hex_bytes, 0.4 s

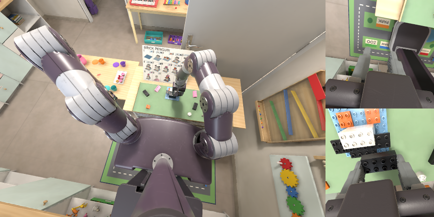R 123 787 438, 1 100 -1, 99 -1 -13, 62. L -334 690 293, 0 100 0, 99 0 -17, 36. Base. Camera 898, 0 93 36, 100 0 0

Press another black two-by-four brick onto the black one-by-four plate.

8576A880A7FF81286170F8007FC8028008008009F1800800800
